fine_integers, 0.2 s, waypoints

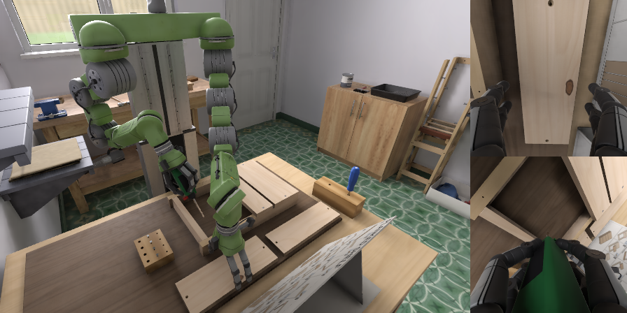R 310 -85 166, 40 23 -89, 61 66 45, 19, tips 20 -16 144, 18 18 146, -18 16 145, -18 -17 145. L 579 -87 61, 0 0 -100, 100 2 0, 126, tips 19 71 147, 18 -71 147, -18 -71 147, -18 71 147. Base. Camera 963 -318 700, -71 48 -52, 56 83 -1
31019,-8452,16618,10636,25866,5403,1864,2028,-1635,14407,1842,1829,14567,-1842,1648,14537,-1842,-1688,14534,57903,-8713,6130,22010,22391,-10,12610,1868,7125,14653,1842,-7095,14698,-1842,-7091,14703,-1842,7140,14675,0,0,0

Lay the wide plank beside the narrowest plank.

30997,-8477,16703,10636,25871,5382,382,1855,1915,12047,1842,-3488,10345,-1842,-3448,10321,-1842,3490,10329,57825,-8779,4843,21981,22408,-18,12602,1864,7116,14657,1842,-7089,14704,-1842,-7084,14709,-1842,7133,14681,-4,4,0
